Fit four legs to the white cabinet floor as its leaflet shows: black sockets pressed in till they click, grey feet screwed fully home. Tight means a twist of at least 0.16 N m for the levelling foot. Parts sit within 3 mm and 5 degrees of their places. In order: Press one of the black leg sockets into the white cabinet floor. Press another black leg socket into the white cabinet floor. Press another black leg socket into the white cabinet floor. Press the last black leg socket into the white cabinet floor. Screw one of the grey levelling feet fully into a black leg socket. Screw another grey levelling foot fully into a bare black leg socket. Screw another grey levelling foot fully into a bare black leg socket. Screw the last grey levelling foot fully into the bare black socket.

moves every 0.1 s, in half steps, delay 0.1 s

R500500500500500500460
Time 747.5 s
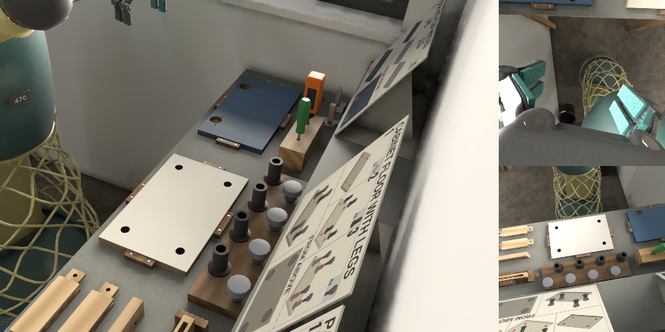C539 R442646579500600500438500421112e419587461

R507500495500500500460
R515500487500498500460
R531502475500496500460
R548506461500494500477
R563510450500494500500
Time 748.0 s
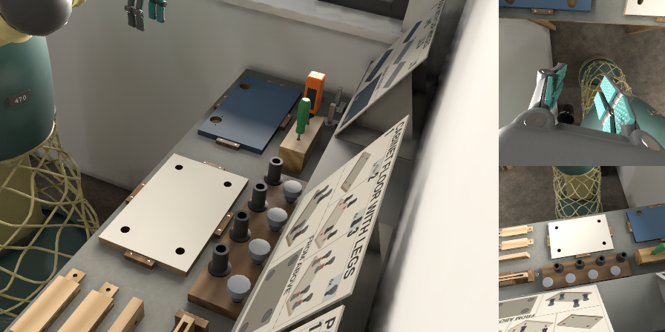C539 R448647573500600500440500420054e420590457

R573516440500494500500
R579520436500494500500
R581524435499494498500
R579526436499494498500
R579530439499494498500
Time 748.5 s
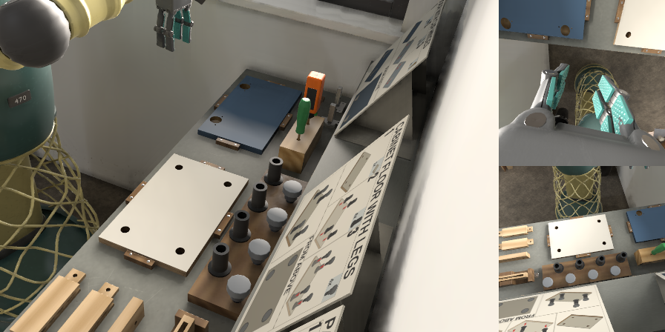C539 R469653556499600500445500416054e420600447

R581532437499496498500
R578534437499496498500
R578534437499494498500
R576536438499494498500
R579536439500494497500
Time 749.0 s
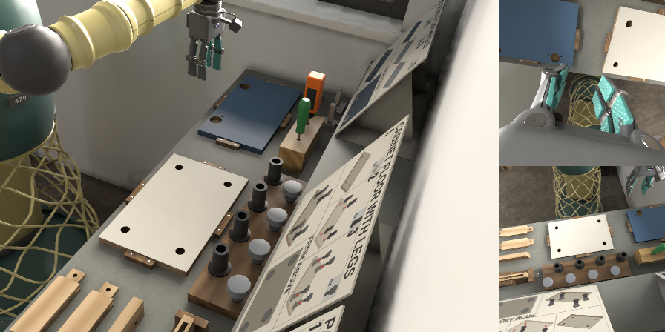C539 R491662538499600500450500414054e422610441

R579538439500494497500
R578540437499494498500
R576540438499494498500
R577540440499494498500
R577542440499494498500
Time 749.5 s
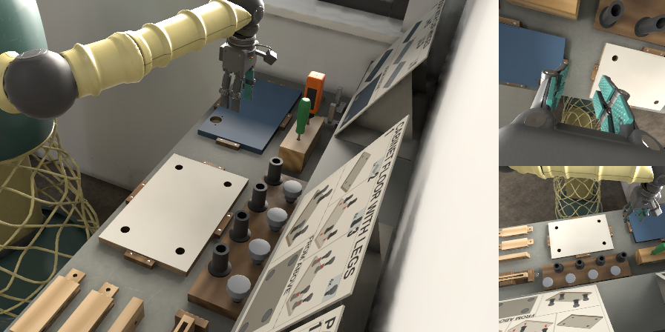C539 R512674521499600500455500411054e424619439

R576542441499494498500
R576542441500494497500
R570538447500494497500
R561534454
R544524466498496497500
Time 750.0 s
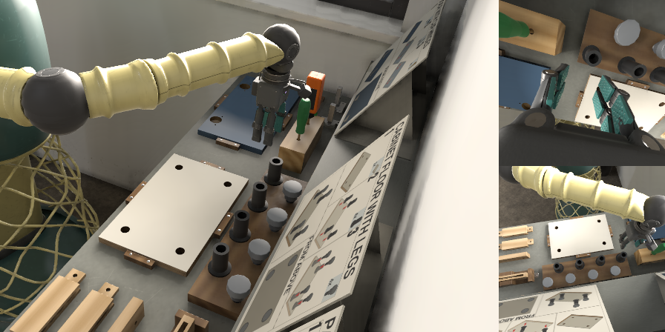C539 R531685505499600501459500409054e428629443

R528514480498494497500
R515506490
hold
hold
hold
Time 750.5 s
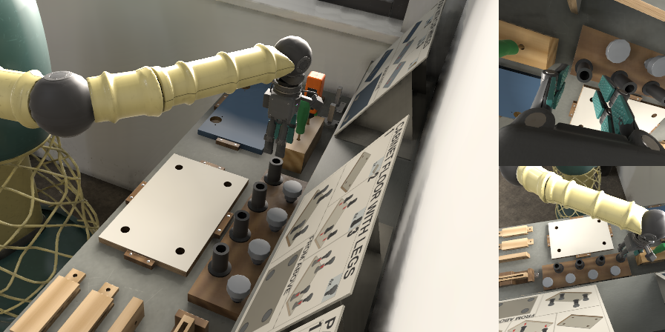C539 R535687502500600500462500408054e429630444

hold
R500506500
R500514497
R499528496
R500544493
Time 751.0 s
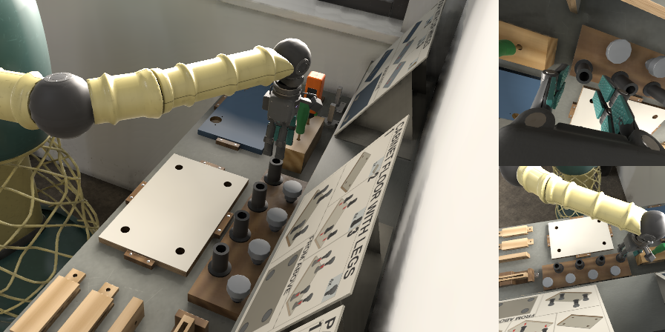C539 R535690501500600500462500408054e429632444

R500562493
R500572497
R500566500
R500552503
R498530501
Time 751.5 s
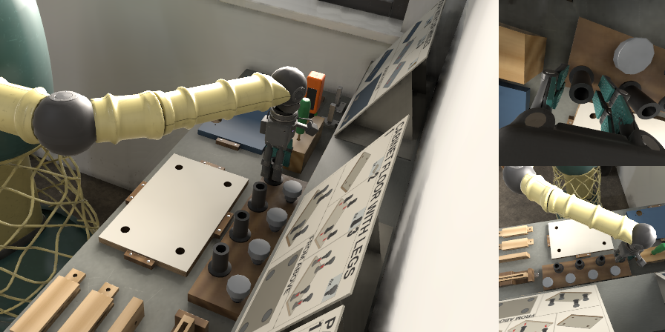C539 R535707501500600500462500408054e430640442

R500516500502500499460
R500508500500500500460
R498504501500500500460
R498500501500500500462
R500500500
